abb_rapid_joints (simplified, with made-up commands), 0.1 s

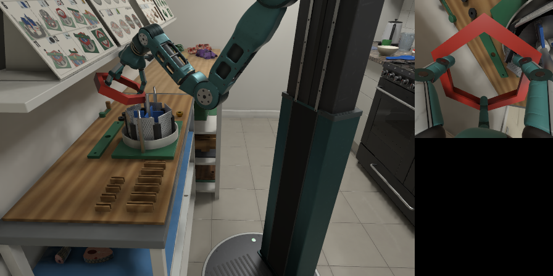R joints 52 25 108 -14 -74 -141, 424 -429 227, 42 -24 -87, -3 96 -28, 121, tips 0 -68 153, 60 34 155, -59 34 154. Torso joints 737. Base. Camera 525 600 527, -35 -81 -47, -92 40 0
MoveAbsJ [51.5,25.0,108.0,-13.7,-73.7,-141.4], v10, fine, tool0;
g_MoveTo 120.7;
Set_thumb [0.0,-68.3,152.8];
Set_index [59.8,34.5,154.6];
Set_middle [-59.5,34.3,154.5];
Set_torso [737.2];
Set_base [0.0,0.0,0.0];

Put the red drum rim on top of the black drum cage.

MoveAbsJ [54.3,27.5,107.0,-12.0,-77.3,-143.7], v150, fine, tool0;
g_MoveTo 147.8;
Set_thumb [0.0,-95.8,144.1];
Set_index [101.7,58.5,129.6];
Set_middle [-101.4,58.3,129.4];
